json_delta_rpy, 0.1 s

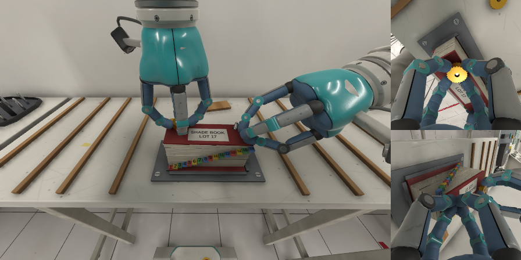R 305 -82 92, 1 82 -57, 71 40 58, 2, tips 0 -8 121, 7 0 121, 0 8 122, -6 0 120. L 329 26 97, 0 0 -100, 98 22 0, 22, tips 0 19 122, 17 0 121, 0 -16 122, -18 0 122. Base. Head 0 43. Camera 159 0 234, 73 0 -68, 0 -100 0

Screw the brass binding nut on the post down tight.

{"right": {"grip": 0.00, "ring": {"ring_x": -0.9, "ring_y": 0.0, "ring_z": 0.1}}, "left": {"rotation": {"roll": 0.0, "pitch": 0.0, "yaw": -12.0}, "grip": 0.05, "middle": {"middle_x": 0.0, "middle_y": -0.3, "middle_z": 0.9}}}
